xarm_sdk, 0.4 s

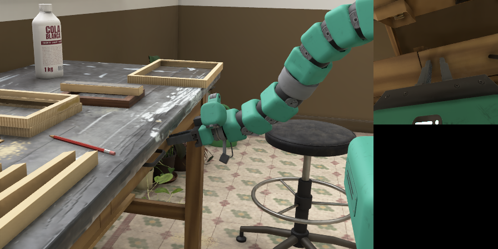R 490 608 31, -3 95 -31, -100 -3 0, 21. Camera -686 281 432, 93 23 -28, 24 -97 2
arm.set_servo_cartesian([490.1, 608.0, 31.0, 179.4, 71.7, -88.9])
arm.set_gripper_position(163)

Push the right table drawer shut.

arm.set_servo_cartesian([491.4, 602.2, 30.0, 179.1, 71.6, -89.0])
